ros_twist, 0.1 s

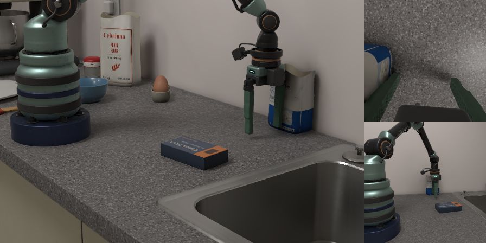R 479 -10 24, 0 0 -100, -81 -58 0, 79. Camera 265 -1288 414, 2 96 -29, 100 -2 0

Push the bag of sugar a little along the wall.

twist: {linear: {x: -0.068, y: -0.048, z: 0.001}, angular: {x: 0.00, y: 0.00, z: 0.00}}
gripper: {position: 0.080}
